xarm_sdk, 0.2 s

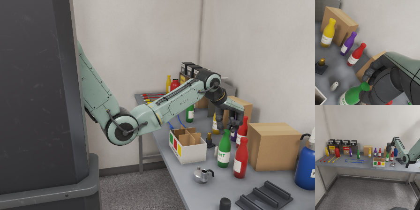R 245 -635 177, 2 -5 -100, 24 -97 5, 25, tips 20 35 149, 31 78 150, 8 80 150, -14 48 80. Base. Camera -533 -154 590, 92 -22 -33, -23 -97 0
arm.set_servo_cartesian([245.1, -635.2, 176.9, 176.9, -0.3, 13.7])
arm.set_gripper_position(183)
arm.move_thumb(19.8, 34.8, 149.1)
arm.move_index(31.0, 77.5, 150.5)
arm.move_middle(8.1, 79.7, 150.0)
arm.move_ring(-13.7, 48.0, 79.9)
base.move(0.0, 0.0, 0.0)

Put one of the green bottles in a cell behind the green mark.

arm.set_servo_cartesian([245.8, -636.2, 160.8, 176.9, -0.3, 13.7])
arm.set_gripper_position(110)
arm.move_thumb(19.8, 39.8, 149.1)
arm.move_index(31.0, 70.5, 150.5)
arm.move_middle(8.1, 74.7, 150.0)
arm.move_ring(-13.7, 48.0, 80.0)
